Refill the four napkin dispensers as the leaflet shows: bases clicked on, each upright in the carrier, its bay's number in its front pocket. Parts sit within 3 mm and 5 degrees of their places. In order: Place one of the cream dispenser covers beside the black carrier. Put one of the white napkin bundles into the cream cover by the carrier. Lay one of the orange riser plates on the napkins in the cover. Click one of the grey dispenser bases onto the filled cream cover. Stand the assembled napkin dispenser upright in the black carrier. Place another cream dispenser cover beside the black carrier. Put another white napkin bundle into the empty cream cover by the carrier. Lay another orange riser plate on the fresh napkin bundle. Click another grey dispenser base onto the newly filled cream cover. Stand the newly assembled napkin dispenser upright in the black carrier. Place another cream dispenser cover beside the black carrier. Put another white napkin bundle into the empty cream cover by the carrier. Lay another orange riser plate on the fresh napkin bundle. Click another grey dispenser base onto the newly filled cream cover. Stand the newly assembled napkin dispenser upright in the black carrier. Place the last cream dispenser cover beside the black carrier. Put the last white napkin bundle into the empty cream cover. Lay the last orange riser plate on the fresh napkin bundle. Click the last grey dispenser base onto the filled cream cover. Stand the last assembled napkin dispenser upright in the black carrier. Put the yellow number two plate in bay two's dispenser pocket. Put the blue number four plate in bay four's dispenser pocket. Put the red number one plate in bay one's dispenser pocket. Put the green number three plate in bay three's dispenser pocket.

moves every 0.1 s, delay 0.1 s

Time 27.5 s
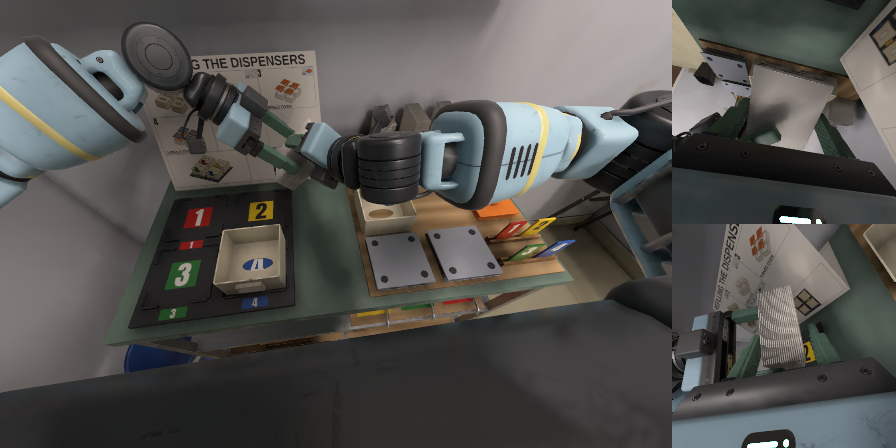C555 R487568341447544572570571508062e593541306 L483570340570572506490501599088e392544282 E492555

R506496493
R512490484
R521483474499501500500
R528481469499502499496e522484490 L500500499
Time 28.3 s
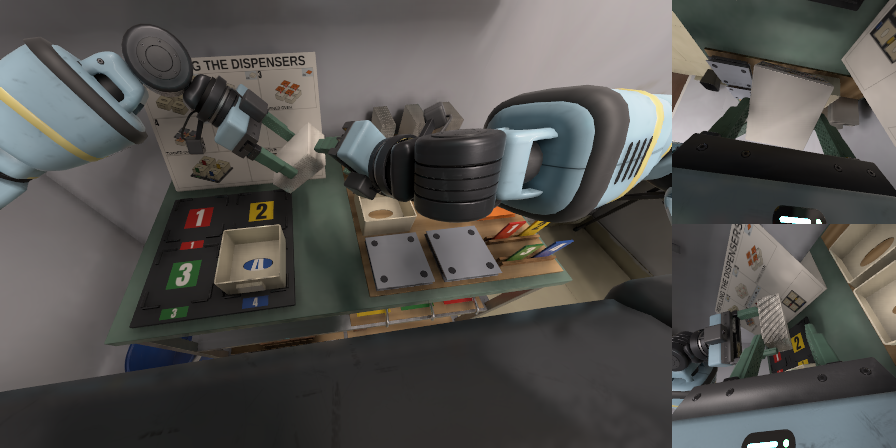C555 R503562330453550573571570498058e605536300 L481571338568574503498498600088e391544282 E492555

R565524510482520496500e534503476 L484511470511532515500
R565524509482520496500e533501474 L482511469511533516500
R564523510483520496500e529501474 L481510469512533516500
R563524512482521495500e525502477 L481510470512533516500
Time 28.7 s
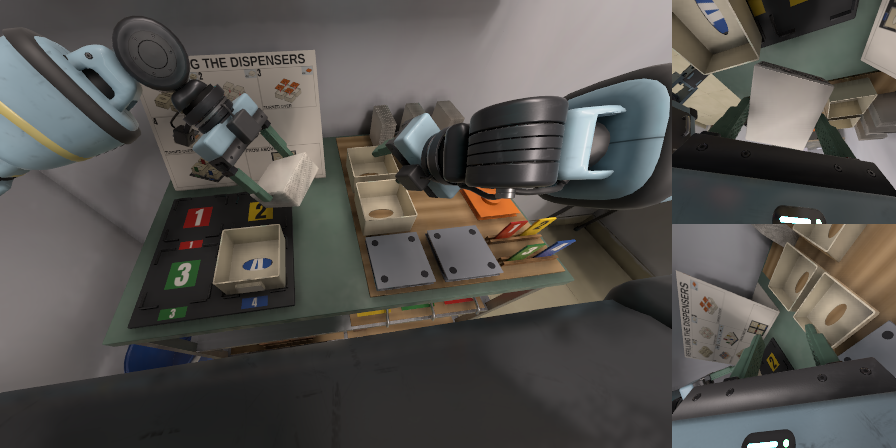C555 R529571333475569568568562462058e620536289 L475575326550586490542486590088e390542281 E492555

R562525513482521495500e519505481 L481512470511533516500
R562523513482520495500e515503483 L481510471512534516500
R562523511482520496500e513501484 L481510472511533515500
R562521511483521496500 L482509474511531515500
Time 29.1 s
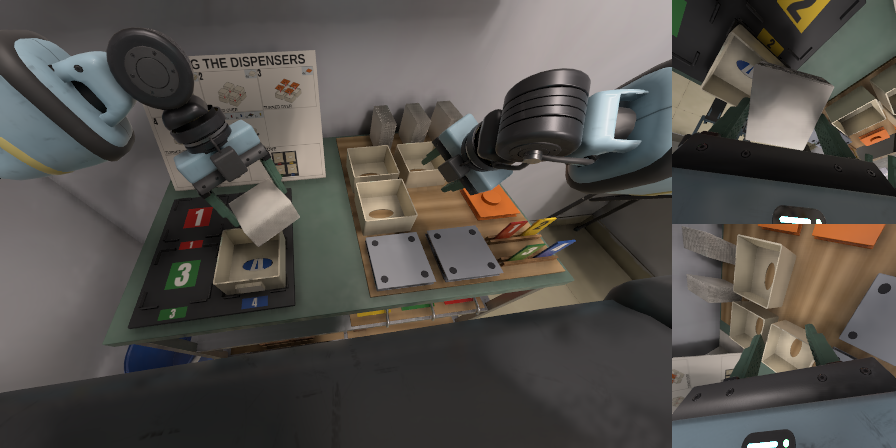C555 R557581337498586551555544429058e629537280 L466579313523597489582486555088e388538279 E492555

R561522511483520496500 L485509479509526513500
R561522511482520495500 L488508483507521510500
R557520510483519496500 L493509490504513506500
R552518509485518496500 L497511495502506503500
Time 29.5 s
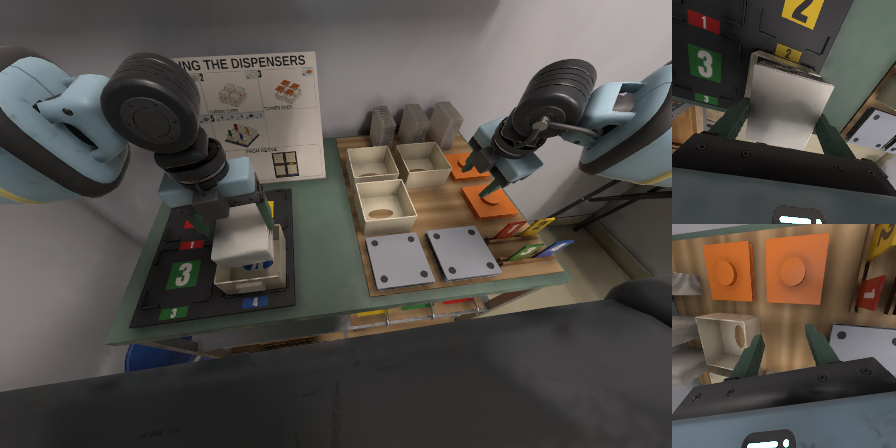C555 R583591342514596525531519407058e632539276 L459584304502600498599498517088e386537278 E492555

R540513507488514497500 L499508498
R525508505492508497500
R512504502497504498500
hold
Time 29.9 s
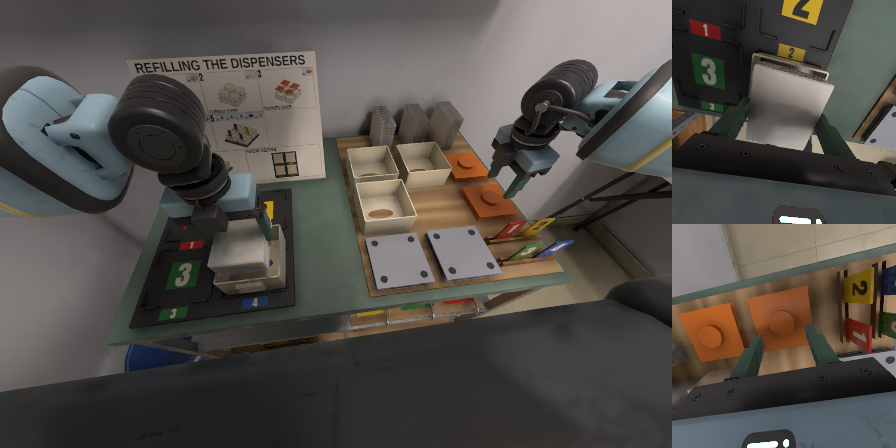C555 R601597344520598503512500401058e630541277 L458587303500600500599500512088e386538277 E492555

hold
hold
hold
hold
hold
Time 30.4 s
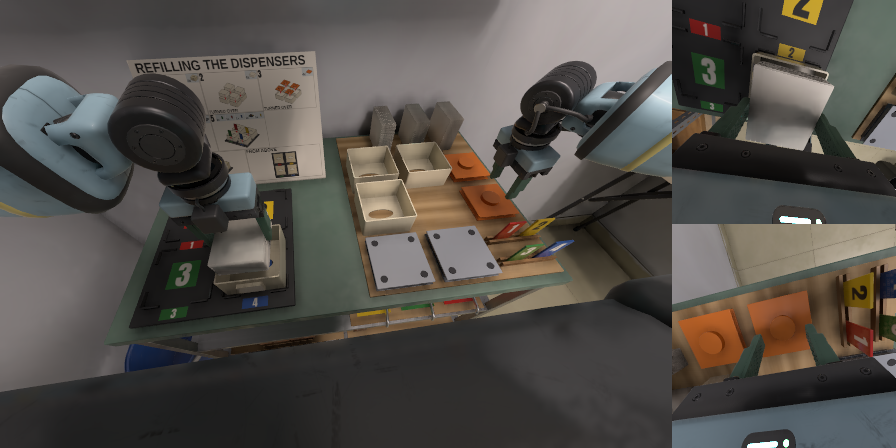C555 R602597344521598502510500401058e630541277 L458587303500600500599500512088e386538277 E492555

R500510502 L500508500499500500500
R501520504e498503503 L500517500499499500500e500506500
R501525503500500501500e498504502 L500525500499499500500e499509500
R500521502 L500526500499499500500
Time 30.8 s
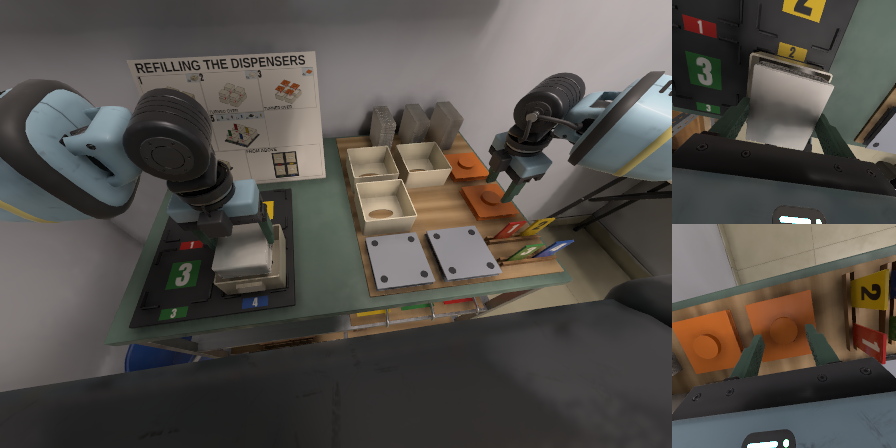C555 R602603345521598502510500401058e630542278 L458592303500600499599500513088e386539277 E492555

R500514500 L500522499
R500508500500500500472 L500516499
R500504500 L500510500
R500500500 L500506500500500499510
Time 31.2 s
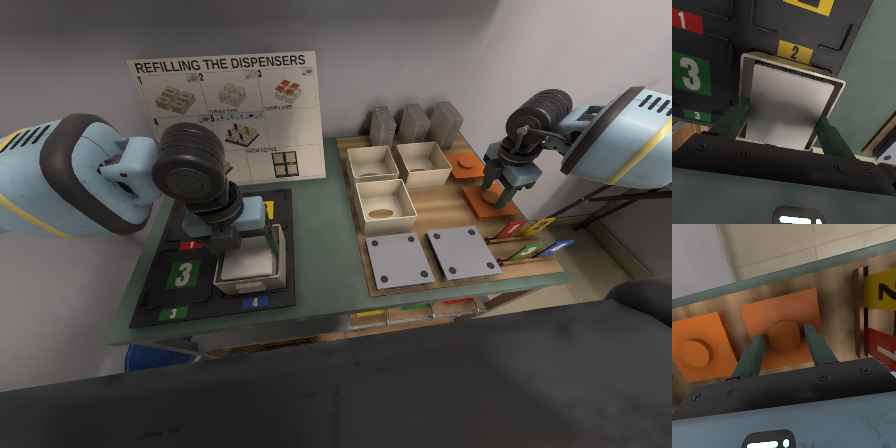C555 R602608345520598502510500401048e630543278 L458600303500600498599501513088e386544277 E492555

R500489500 L500503500500500500503
R499477499 L500500500500500500490
R494465498500496500500 L500490500500500500489
R486459496499491501500 L499478500
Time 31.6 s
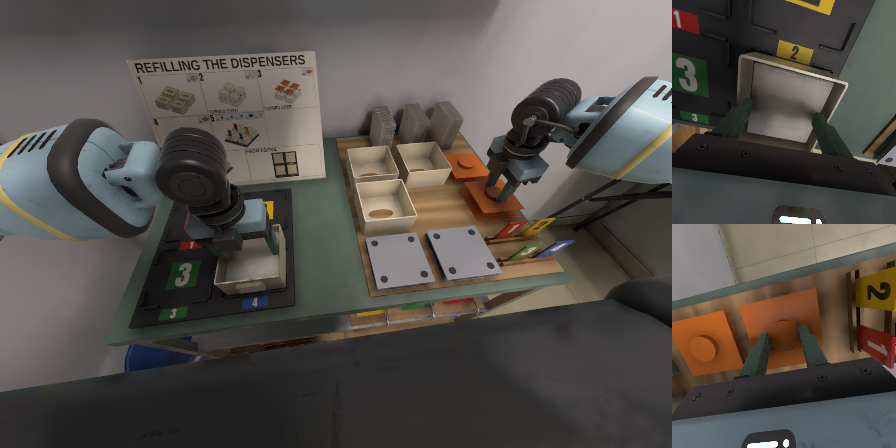C555 R602602345520598502511500401041e630542278 L458601303500600498599500513080e386545277 E492555

R471465491497483502500 L496464502500499498500
R458476487495474502500 L491454506499498495490
R446488484495467503500e489492513 L480456513499495490500e481482481
R441496482494463504500 L468466519499492486500e473492472
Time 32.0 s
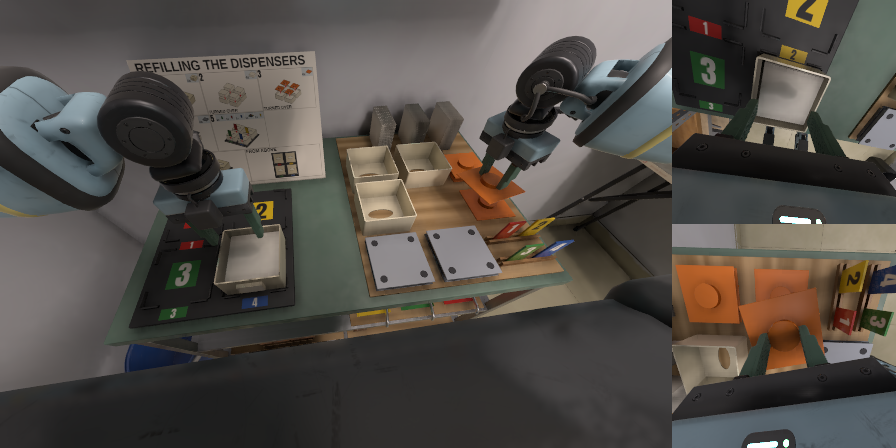C555 R588589341517599504540496409041e628538280 L456584305505600497599495515070e383539276 E492555

R438499481494461504500 L459475524499489482500e469503465
R437499480494461504500 L455484528499487479500
R438499481495461504500 L453487530499487478500
R438501481496460505500 L451487530499487478500
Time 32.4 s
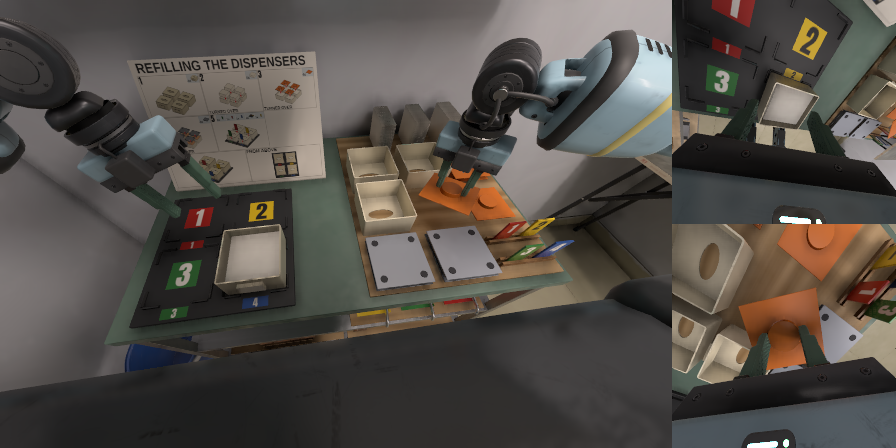C555 R561588334509600503584494446041e621537288 L438575316533594498590469532070e371539262 E492555

R438500481497461505500 L454487529499488479500
R438499481498461505500e466499523 L458488527499489481500
R438500481499461505500e463498522 L468491520499491485500
R438500480500460505500 L479495513500494490500
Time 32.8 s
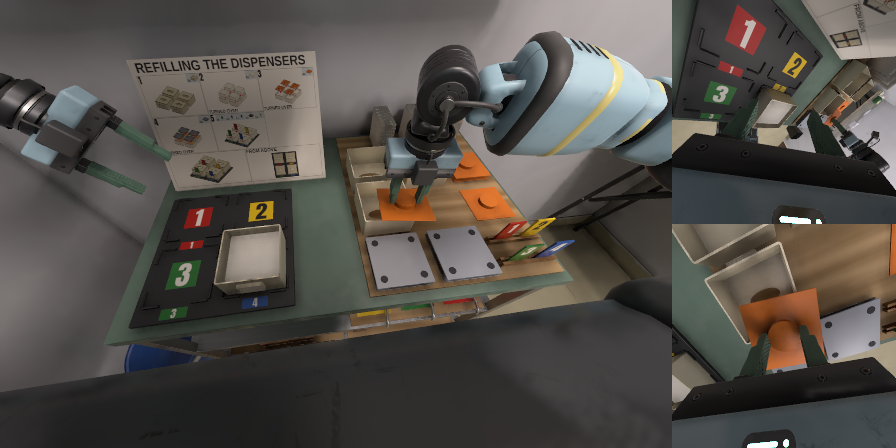C555 R534588326501600502600499503041e608537298 L420569328559580504570446547070e366542254 E492555

R438499481500460505500 L491497506
R439499481501461505500 L498499501
R438499481502461505500 L500500500
R438500481503461505500
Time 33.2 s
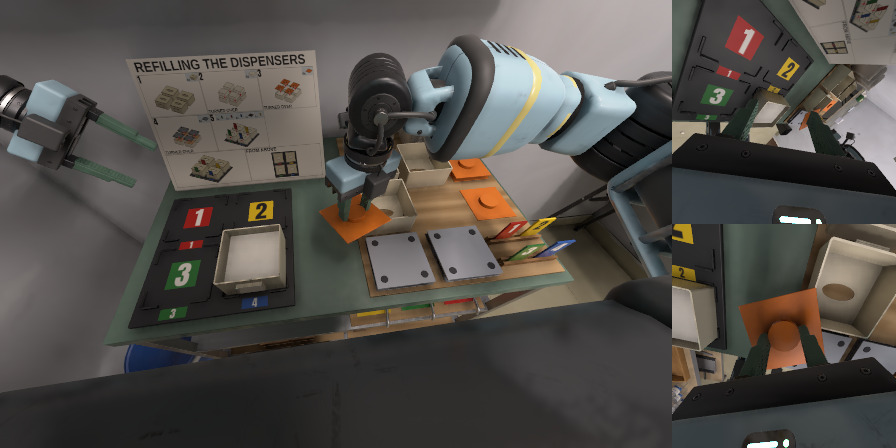C555 R507587318493600501581505558041e589537307 L416568330564577506565442549070e365544253 E492555

R438500481504461505500e450501508
R438499481504461506500e450499504 Le499497498
R439498481505461506500
R440499481505462506500
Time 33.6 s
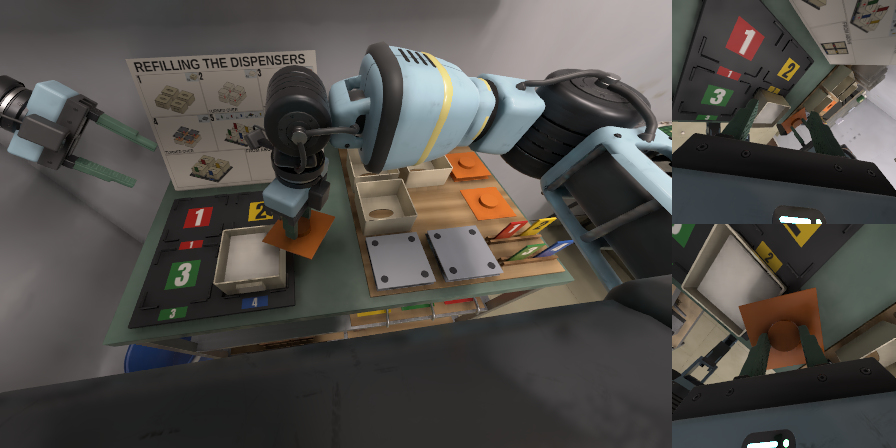C555 R480587311486599500535505594041e567538311 L416568330564577506565442549070e365543253 E492555

R450504484504469505500
R461507488503476504500
R478513494502485503500
R490515498501493502500
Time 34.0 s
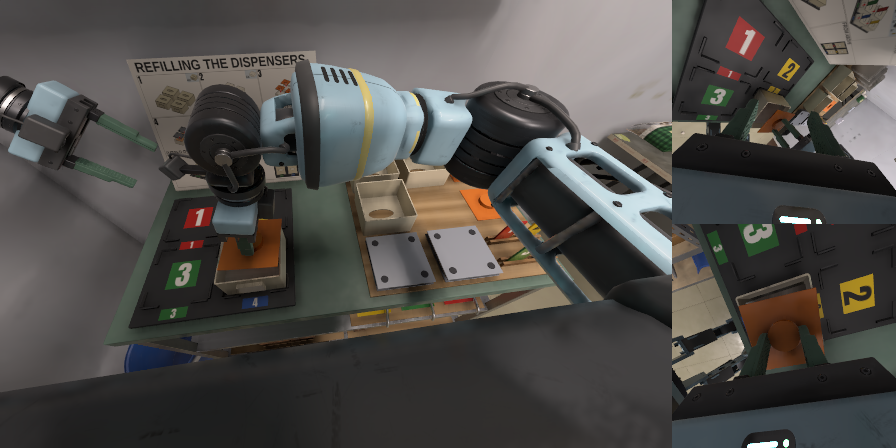C555 R460589304480598498493500600041e549540310 L416568330564577506565442549070e365543253 E492555

R498511500
hold
hold
hold
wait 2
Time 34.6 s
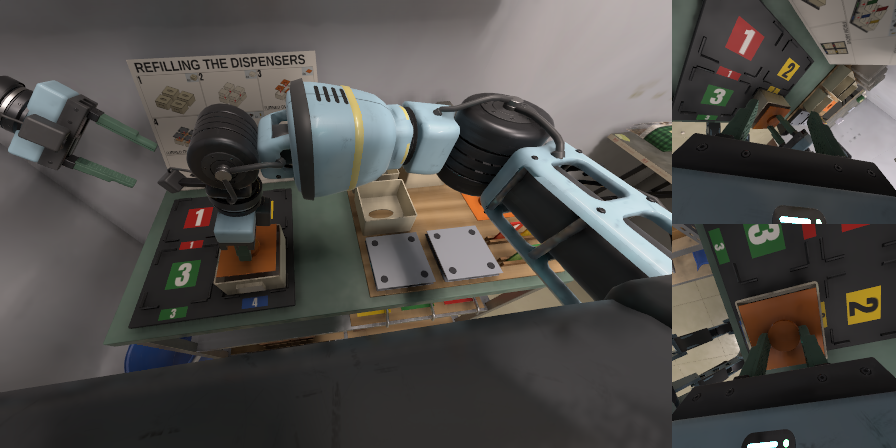C555 R459593304479598498489500599041e547543309 L416568330564577506565442549070e365543253 E492555

hold
R499506500500500499500
R499511500499500499500
R499512500
R500510500
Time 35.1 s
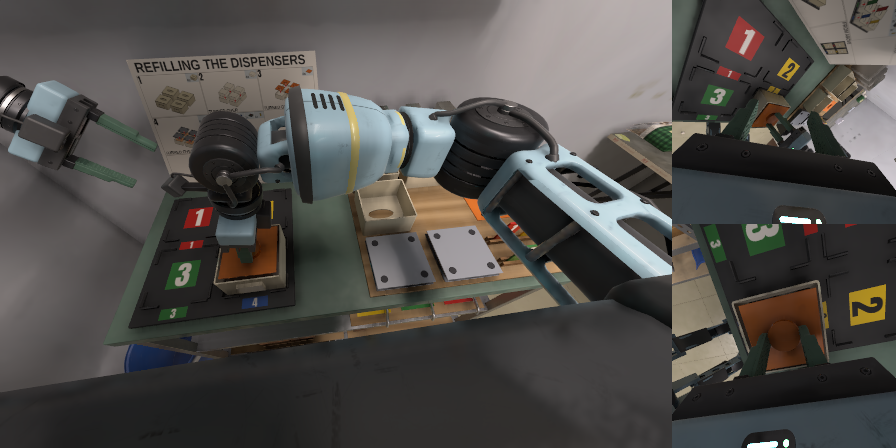C555 R459596304480598497490501599041e547544309 L416568330564577506565442549070e365543253 E492555

R500508499
R500505499500500500515
hold
hold
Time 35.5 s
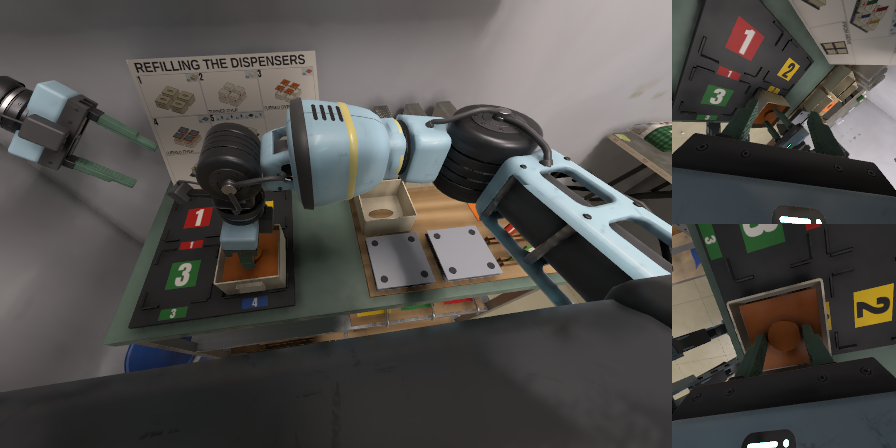C555 R459599304480598497490501599056e546546309 L416568330564577506565442549070e365543253 E492555

R500500500
R500499500
R502490500500499500500
R505481500501497500460 L502501500500500500460
R515479501503492501500 L512503497500501500460
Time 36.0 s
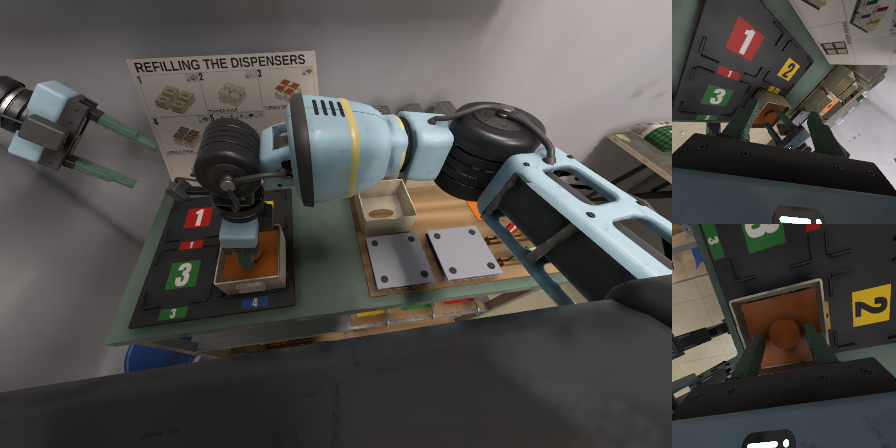C555 R459596304480598497488501599056e547546309 L416568330564577506565442549070e365543253 E492555

R528484502504487502500 L525507493501502501460
R544492503506480504500 L542511489503504502461
R556500502508474505500 L556515486503505503500
R560504502509471505500 L562517484503506504500e507503512
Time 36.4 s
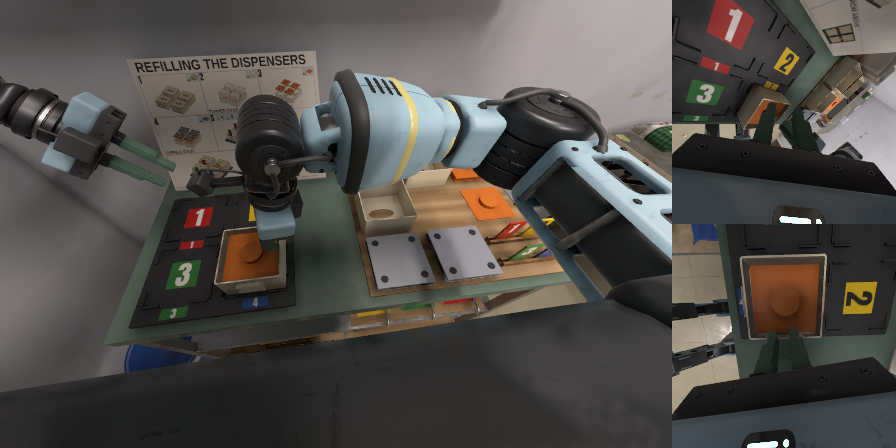C555 R473591305476597500466492594016e560542311 L429572327563578506568442545017e366544253 E492555

R561504502509471505500 L564517483504506504500e509502515
R561504502509471504500 L563517483504506503500e513503520
R561505502509471504500 L563517483504506503500e517505525
R561505503509470505500 L563517483504507503500e522505529
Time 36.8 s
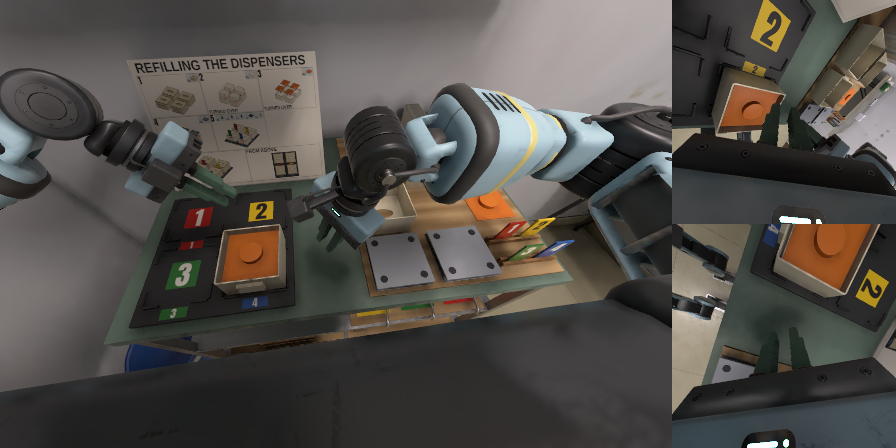C555 R499593305469595502431476568016e589545307 L456580319558581505575444536014e370546260 E492555

R561505502509470505500 L562517483504506503500e526505531
R561504501510470505500 L563517483504506503500e532504534
R560505501509471505500 L563517483504506503500e538504535
R558504502509472504500 L563517484504506503500e543504535
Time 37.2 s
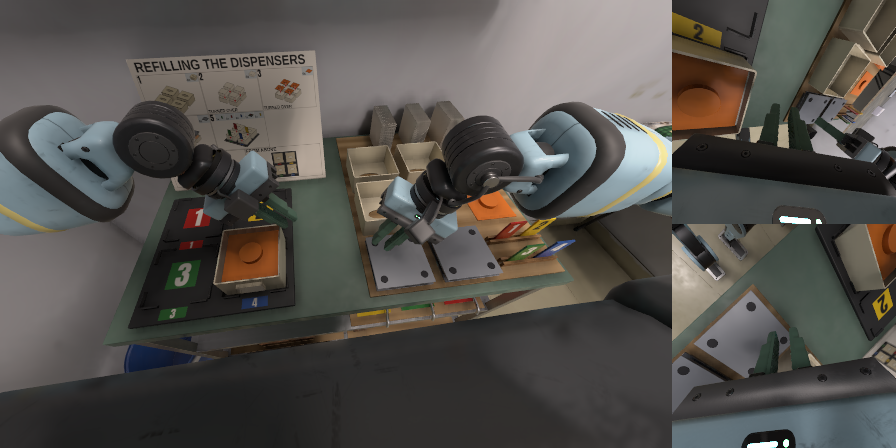C555 R526594305461592500412463529016e619547290 L483587311555584505580446525014e381548273 E492555

R554504502508474504500 L562517484504506503500e548504533
R541503501506480503500 L560517484503506503500e551505530
R526501501505487502500 L556515485503506503500e551504525
R512501500502493501500 L542513489503504502500e541504517
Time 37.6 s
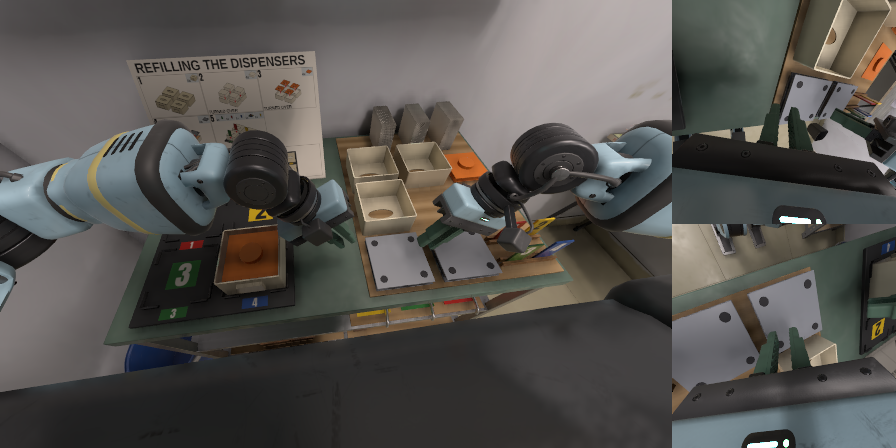C555 R546596305457590496410457495016e635546270 L509594304551586504585449515014e402550287 E492555

L528507493502502501500
L513504496501501501500
hold
hold
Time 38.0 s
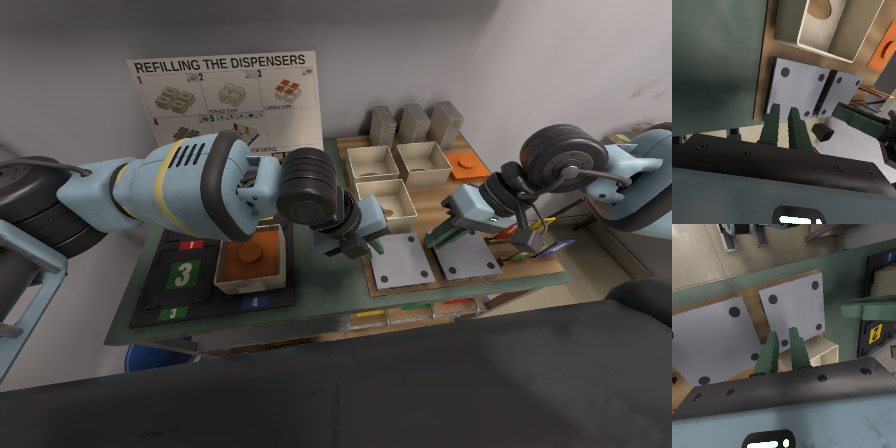C555 R548596305457590495411456491016e637546267 L520597301549587505586451510014e415551292 E492555

hold
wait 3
R501511500 L500510501
R502522500 L499520501500501500500
R502525500 L500523500
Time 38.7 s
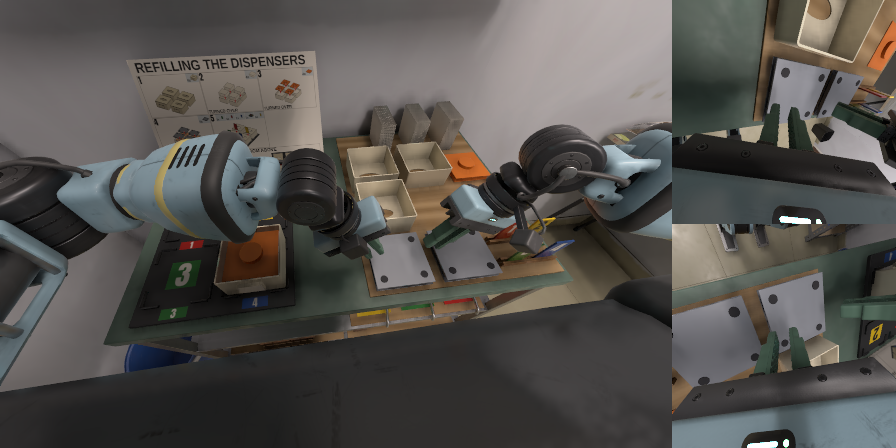C555 R548598305457590496410456491016e637546267 L520599301549587505586450510014e415552292 E492555

R501522500501500499500 L500521500
R500515500 L500515500
R499509500500500500500 L500510500
R497504500 L503504501
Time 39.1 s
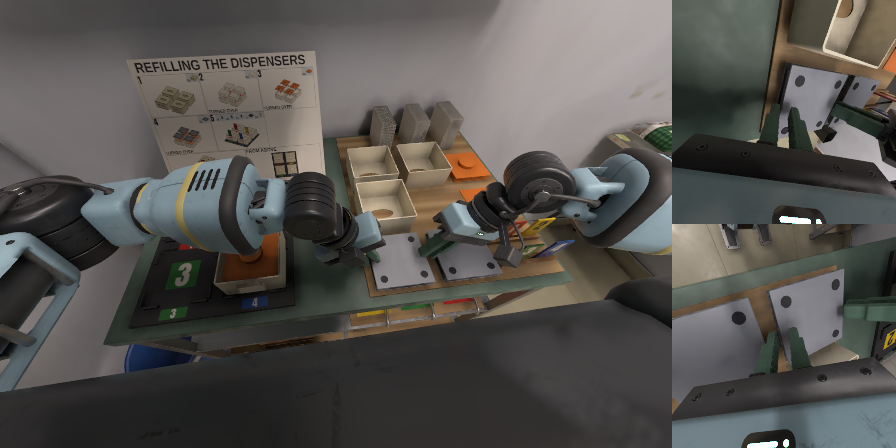C555 R549607305458590496410457490016e637549267 L520607301549587504586450510014e415557291 E492555

R495502499 L505501501
R495500499 L506500500
R495498499 L504498500
R496487499 L503488500e501492502
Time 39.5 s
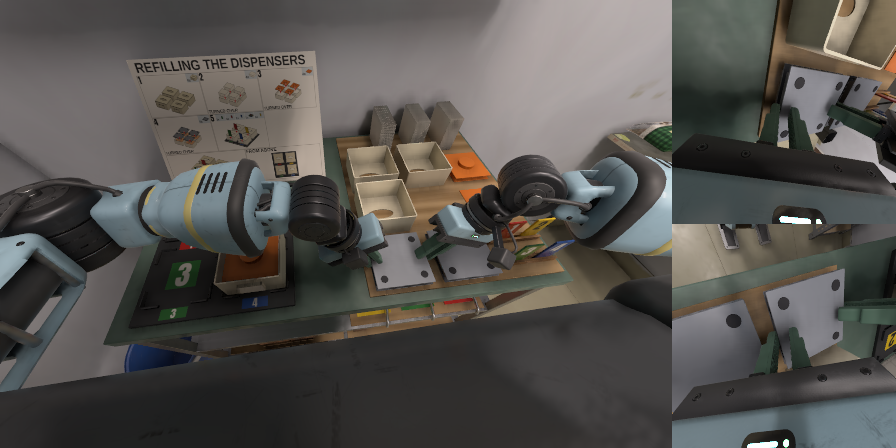C555 R547608305457590496410457491017e636550268 L521608301549587505586451510014e417558291 E492555

R496475499 L502474500501500499500e500483503
R490462499 L497461500e494477502
R481455499 L488455500e486475499
R466462499e482489528 L472462500e473481493
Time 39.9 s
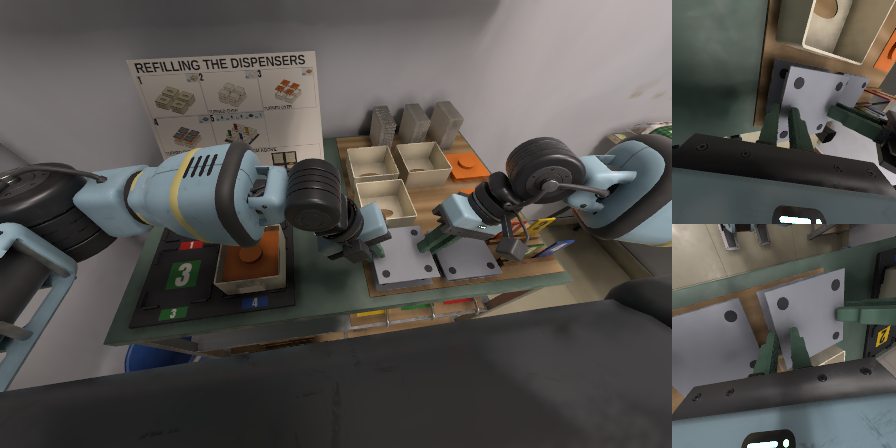C555 R546598305458591496410458491017e635547269 L520599301549587505587451510015e416551292 E492555

R453475498e471493539 L459475499e459489485
R443488498e462498545 L449488499e451496478
R441497499e457501544 L446496500e450501472
R441500499e452502541 L446500499e451503468
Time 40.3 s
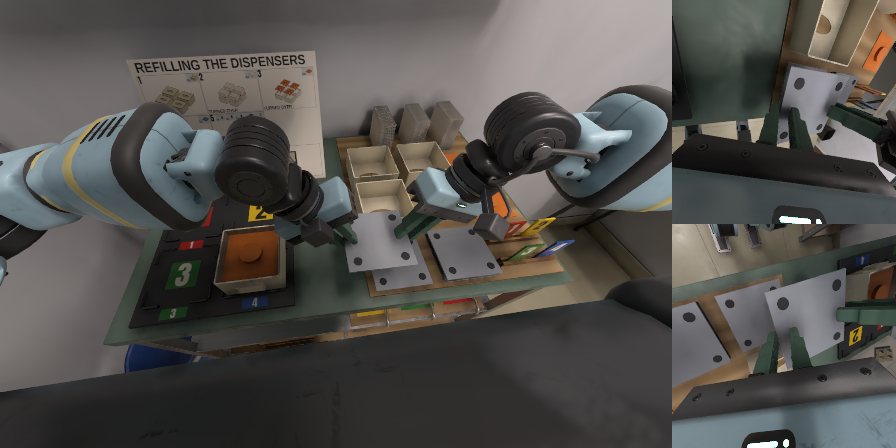C555 R529587305458591496410458491017e625544284 L503588301549587505587451510015e400545287 E492555

R440500498e449502537 L445501499e453502464
R440500498e447501533 L445501498e457502461
R440500499e445500528 L444500499e459501458
R440500499 L445501499e464500457
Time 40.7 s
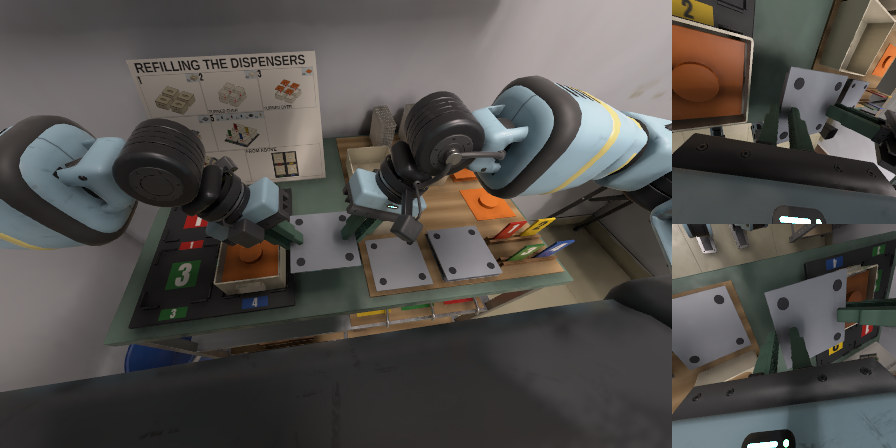C555 R505588305458591496410458491017e604544300 L480588301549587505586450510015e380546272 E492555

R441500499 L445501499e470500457
R443500498 L448501498e473499457
R450501498 L454502499
R464506499 L468507499
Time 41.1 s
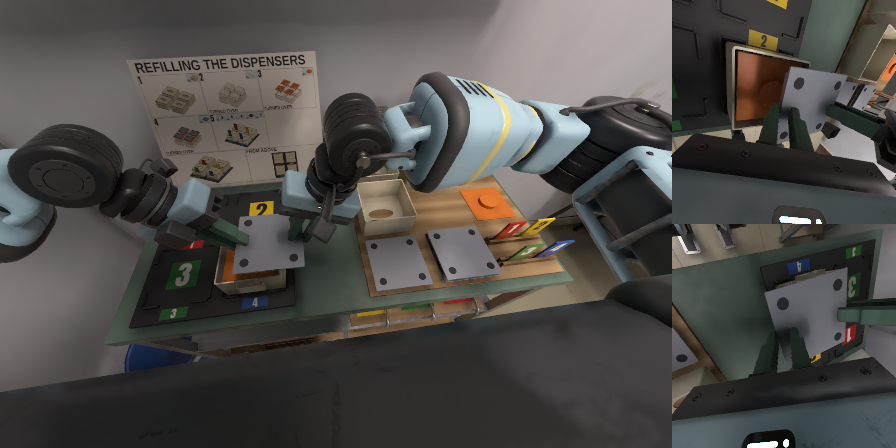C555 R481588306458591496410458491017e581544309 L456588302550587505586450510015e366546254 E492555

R480509500 L484510500
R491507500 L496508500
hold
hold
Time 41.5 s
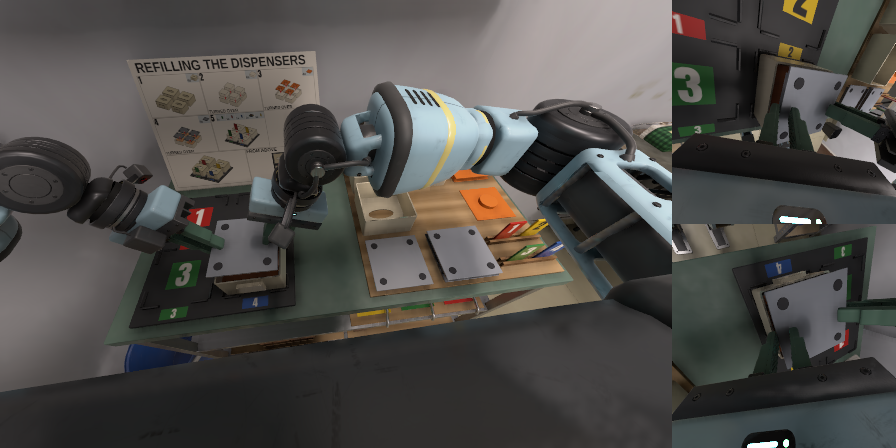C555 R471591306458591496410458491017e571546310 L446591302550587505586450510015e362547246 E492555

hold
hold
L502500500500500499500
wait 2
R498504499497499502500 L502504498497499501500
R498509499494498504500 L502507497494499502500
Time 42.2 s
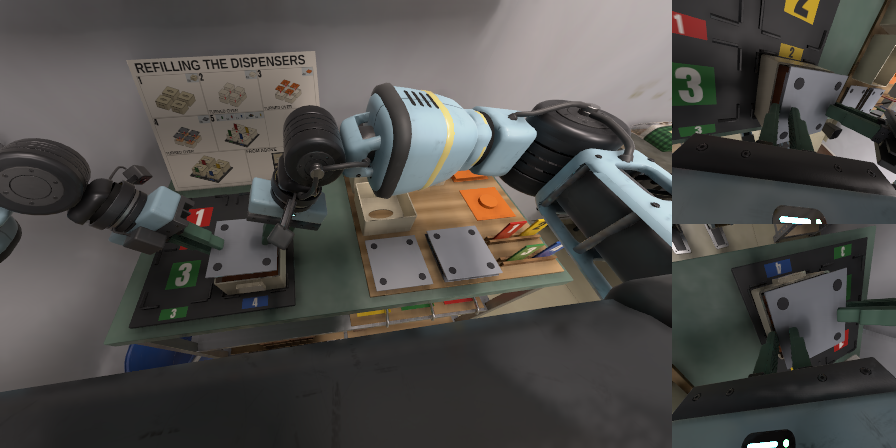C555 R471591306458590496410457491017e571546311 L446592302549587505586450510015e362547246 E492555

R498510499495499503500 L502508499495499501500
R498506500 L503506500
R499502501 L503504501
R500501503 L505502503
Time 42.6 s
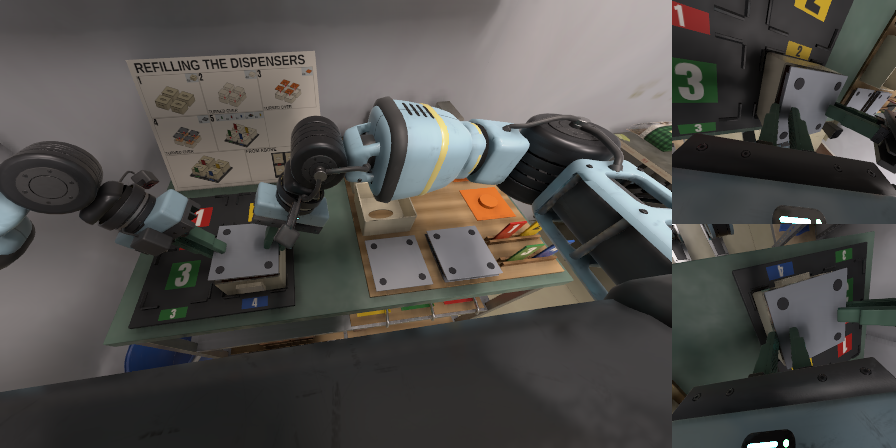C555 R471595306456589490411455492017e572550310 L446594301547588501587453514015e363548248 E492555

R500501503501500500500 L504503502501500498500
R499501501503500499500 L503505500503500497500
R497501499504500498500 L502505499504500497500
R498502499503500498500 L500505499503500497500
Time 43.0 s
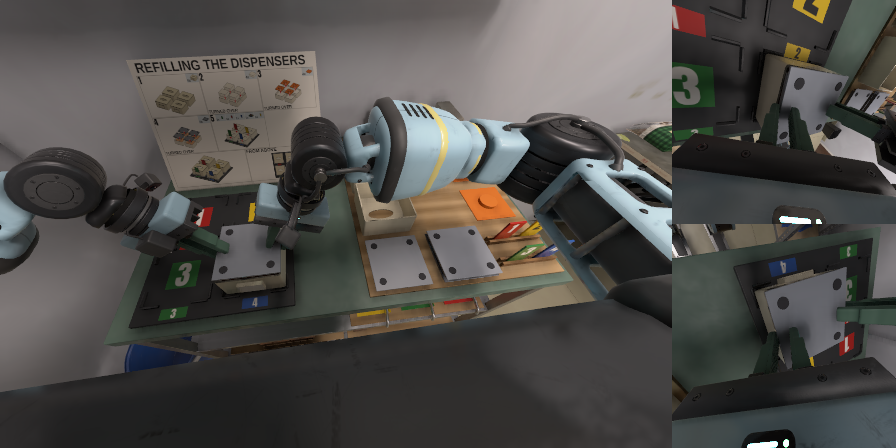C555 R472596306457590493410457491017e572550310 L447596302549587503586451513015e363549248 E492555

R501502498502501500500 L496503498502501499500
R504502498502501502500 L492502498502501501500
R504505500501501502500 L493505499501501502500
R502508500 L497508499
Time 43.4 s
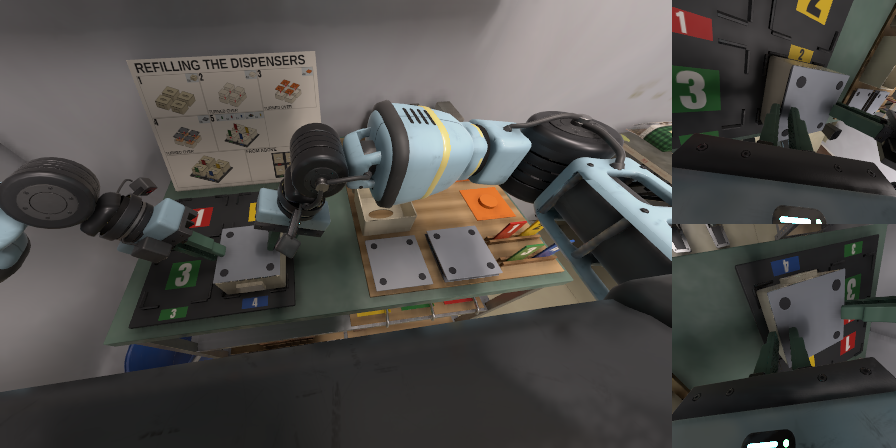C555 R472597306457590496410457490016e572549310 L444597301550587505586450511014e362549245 E492555

R500509501 L500509500
R500509501 L500509500
R500508501 L500509500
R500506500 L500507500
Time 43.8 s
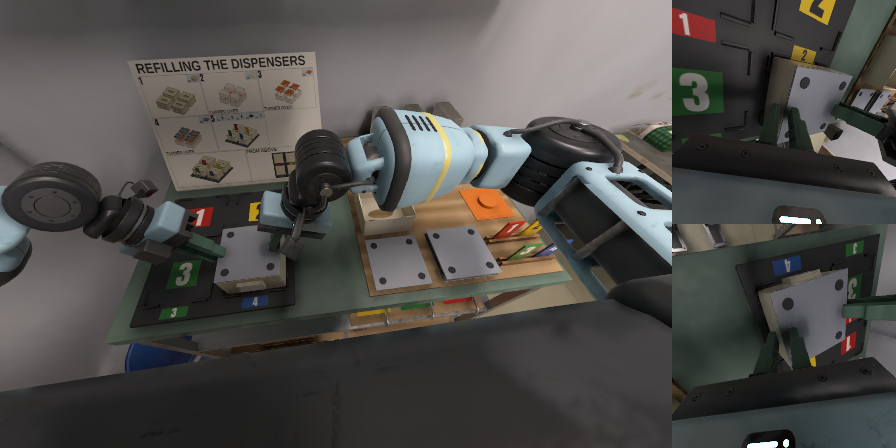C555 R472598306456590496411456490017e573551310 L444599302550586506586450510014e361550245 E492555

R499498498500500497500 L500499501
R496489494500500494540 L498489504499500500540
R489485482502500487540 L491474512500500497540
R482486469503500480540 L484463520501500494540e498488498
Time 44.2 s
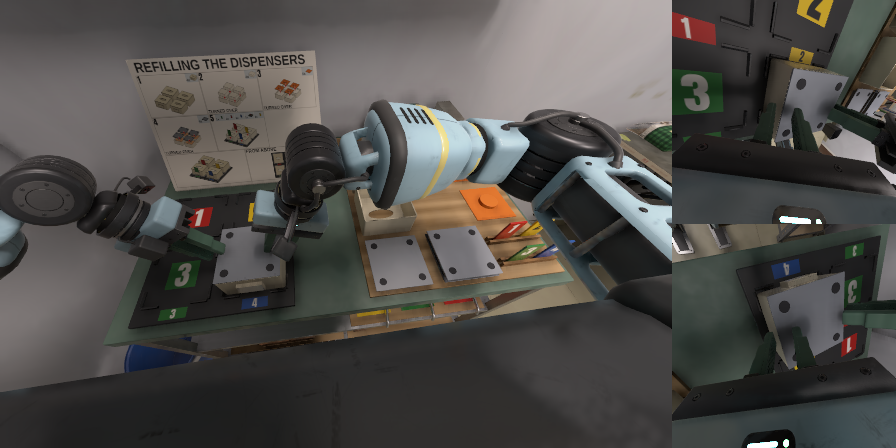C555 R471595304461592496408461491032e571548310 L443595302551586505585449510031e361549244 E492555

R477492461503500475500 L477462528502500491527e498489498
R477496461503500475500 L473463534502500489500
R484502472503500482500 L473466534501500488500
R492505484502500490500 L477468531501500489500
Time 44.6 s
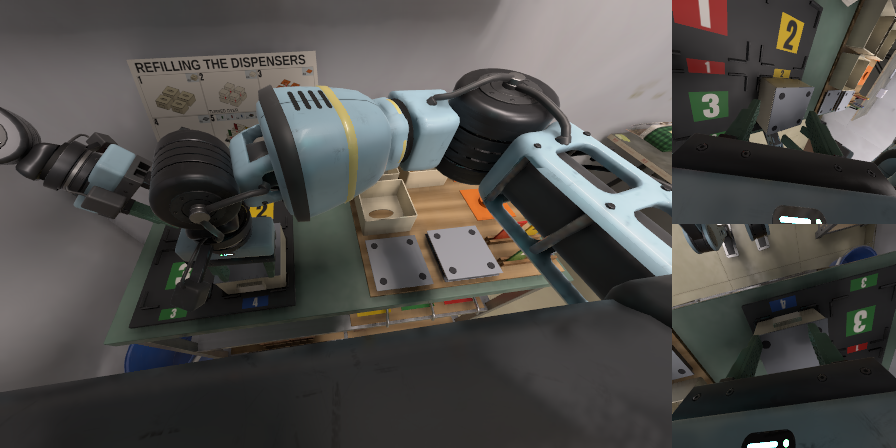C555 R462592288494600500401494489064e543537308 L434579315563578506577437509065e361545244 E492555

R498504494 L484477523501500493500
R500501499500500499500 L490486515501500496500
R500501501 L495494507501500498500
L498498502
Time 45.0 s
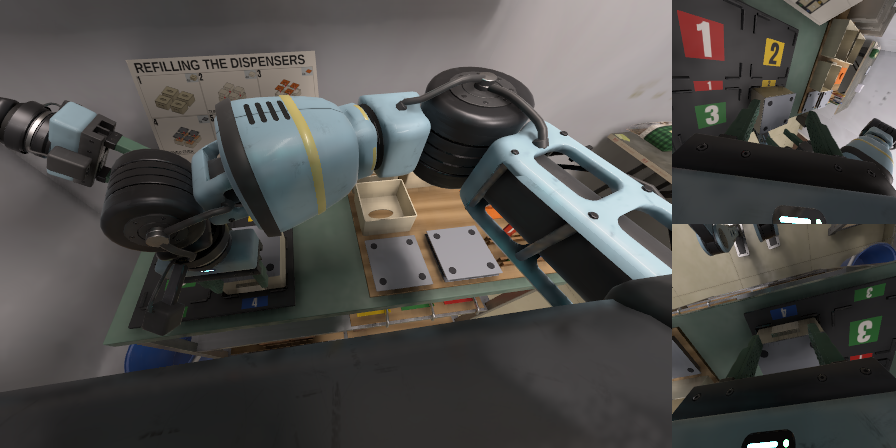C555 R460594286500600501401500490064e534536306 L427570324570571507570430508065e363545248 E492555

L500500500
hold
hold
hold
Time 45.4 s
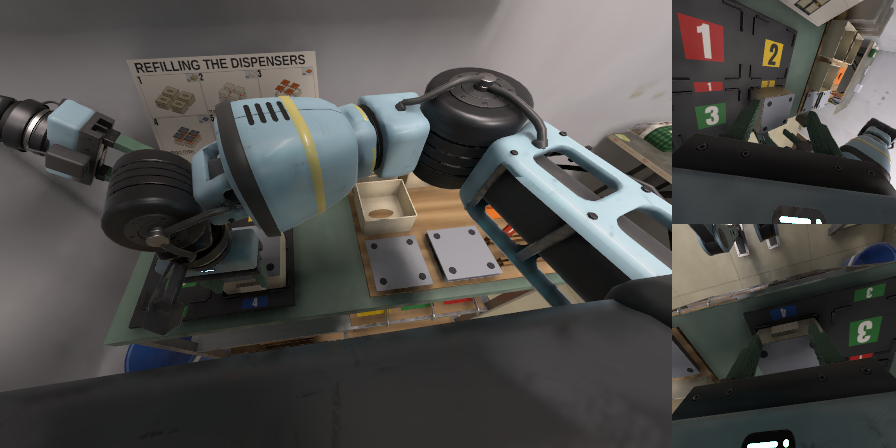C555 R460594286500600501401500490064e534536306 L427570324570571507570430508065e363545248 E492555

hold
R500509500
R500518500
R500521500
R500518501
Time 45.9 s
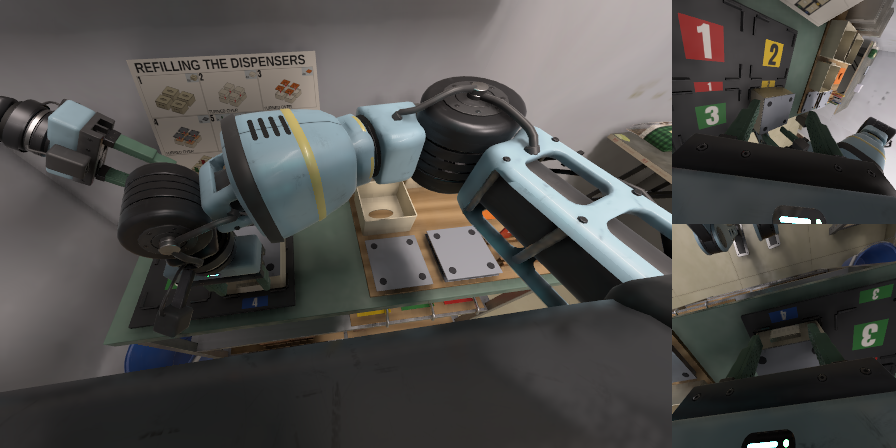C555 R460599286500600501401500490064e534538306 L427570324570571507570430508065e363545248 E492555

R500512502
R499507502500500500466
hold
hold
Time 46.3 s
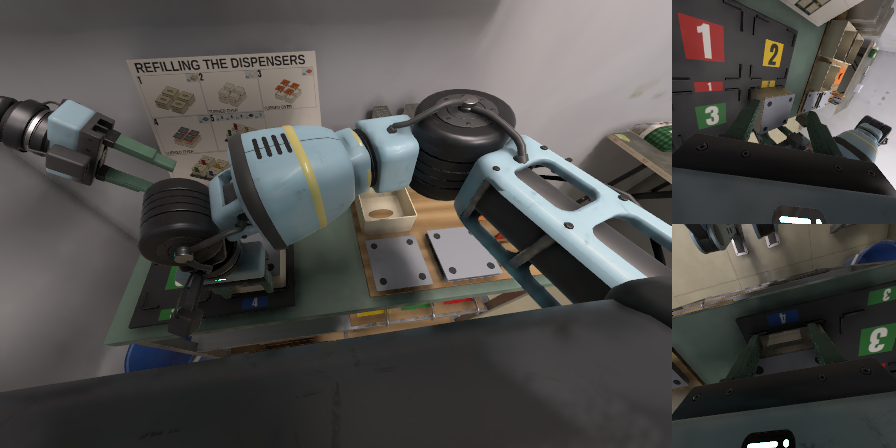C555 R460603287500600501401501490058e534541306 L427570324570571507570430508065e363545248 E492555

hold
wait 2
R501498500
R501490501499500502500
R503481504499500505500
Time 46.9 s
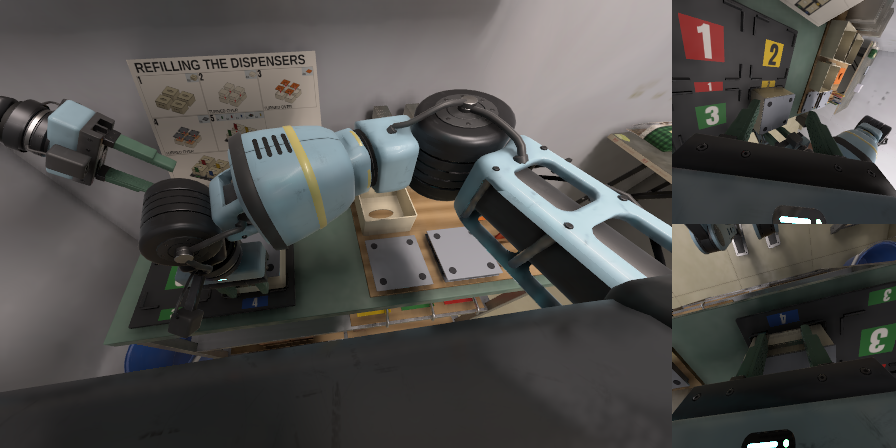C555 R460603286500600500401500490047e534541306 L427570324570571507570430508065e363545248 E492555

R508475509499500513500e534490511
R514472515498500522500
R520470521496500531500
R524469525495500536500
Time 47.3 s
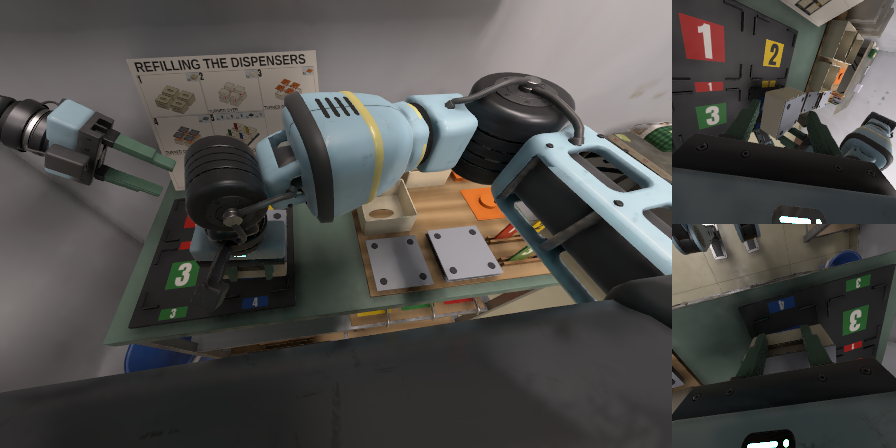C555 R465592291476597497404476490047e549538310 L427570324570571507570429508065e363545248 E492555

R527468527495500539500 L510499499500500496500
R528465528495501541500 L523497497501500492500
R529464528494501541500 L540493494502500486500e500506499
R530463528495500541500 L554490492503500480500e501510500
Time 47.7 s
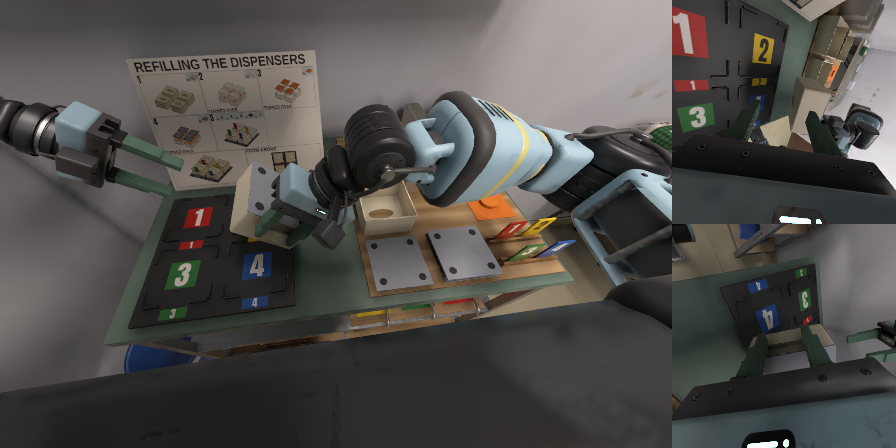C555 R477578302426567492434425493047e589552306 L434569323576565508564424508065e363546248 E492555

R529464527495500539500 L561489490503500477500e504516504
R529466528495501537500 L564489489503500476500e506522506
R524472524496501531500 L563488490503500476500e509524510
R518480517497501522500 L561488490503500476500e513528514
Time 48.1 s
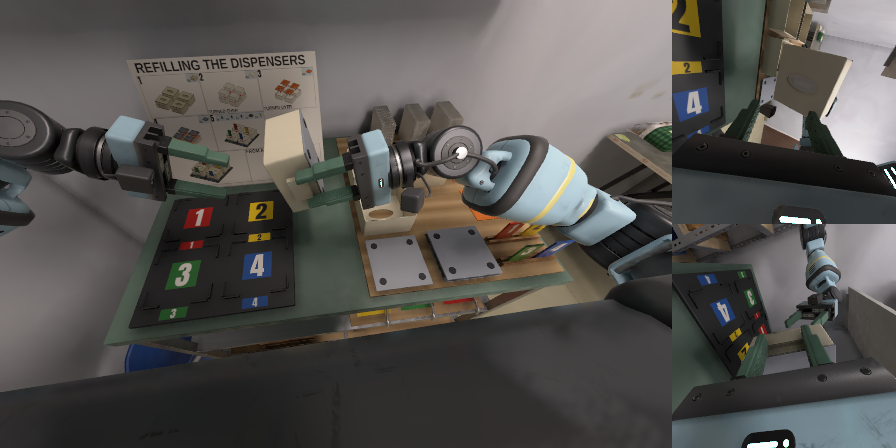C555 R490563314402517490483402498047e610570290 L460565318593537509536407505065e364553250 E492555

R509488508498500513500 L551490492503500480500
R502495502 L535493494502500486500
R499498500500500502500 L520496496501500492500
hold
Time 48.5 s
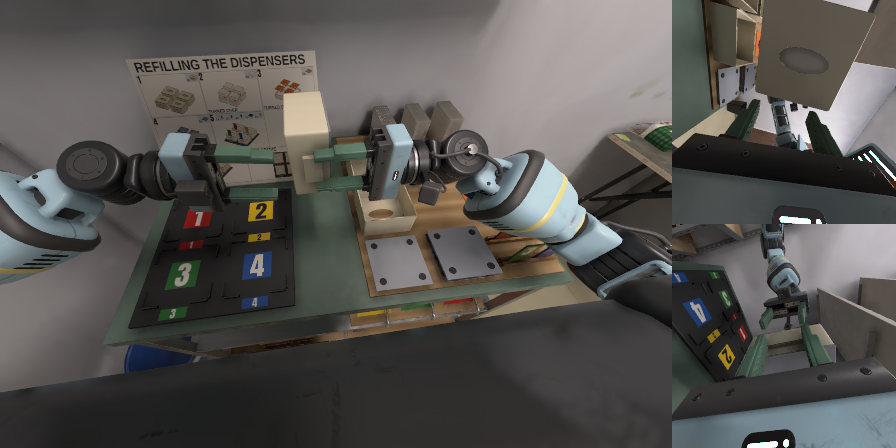C555 R494559317400501490499400500047e611580284 L479561315599512510512401502065e370563255 E492555

L501500500500500499500
R500500500501500500500 L500500500
hold
hold
hold
